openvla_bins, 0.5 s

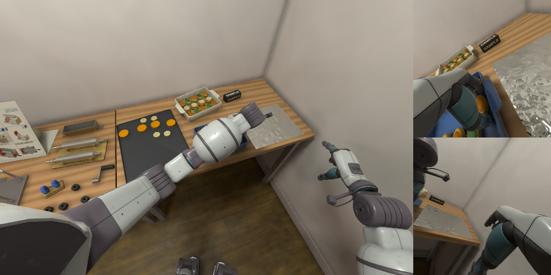R 480 94 656, 9 6 99, 14 -99 4, 86, tips 21 -14 152, 22 130 153, 9 54 93. L 156 -21 868, 5 67 74, 43 66 -62, 48, tips 22 -24 153, 33 -92 154, 9 -93 155. Base. Head 9 53. Camera 1518, 0 -60 -80

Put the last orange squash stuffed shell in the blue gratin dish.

128 128 128 128 128 128 184 128 128 128 128 128 128 128 128 128 131 134 123 128 134 139 71 128 128 128 128 128 128 128 128 128 128 128 128 128 128
